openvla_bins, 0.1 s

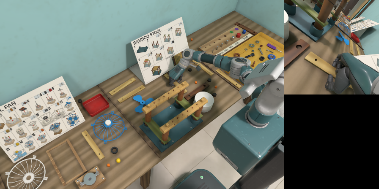R 219 -69 1542, -1 61 79, -79 48 -38, 14, tips 17 26 106, 18 67 107, 6 43 71, -10 40 63, -20 38 55. Base. Camera 1181, 0 -61 -80

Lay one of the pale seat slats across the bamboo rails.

128 124 123 128 128 128 0 128 128 128 128 128 128 128 128 128 128 128 128 128 128 128 128 128 128
